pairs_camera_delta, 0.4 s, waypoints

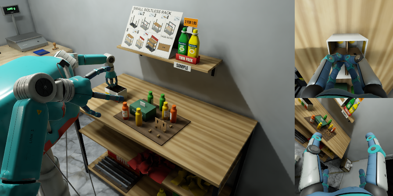R -137 -18 689, 54 1 84, 81 26 -52, 126, tips 0 -73 123, 72 0 123, 0 72 123, -72 0 123. L -261 -91 1688, 4 85 52, -7 -52 85, 1, tips 0 7 121, 7 0 122, 0 -8 121, -7 0 122. Base. Camera 905, -1 -85 -52

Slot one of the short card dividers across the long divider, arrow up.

R: position x=+0 y=+0 z=+0 | L: position x=+0 y=+9 z=+6 rotation rx=+0.1 ry=+0.0 rz=+0.0 grip=-1 thumb thumb_x=+0 thumb_y=-16 thumb_z=-11 index index_x=-22 index_y=+3 index_z=-16 middle middle_x=+1 middle_y=+19 middle_z=-13 ring ring_x=+24 ring_y=+3 ring_z=-17 | base forward=+0 left=+0 turn_left=+0.0
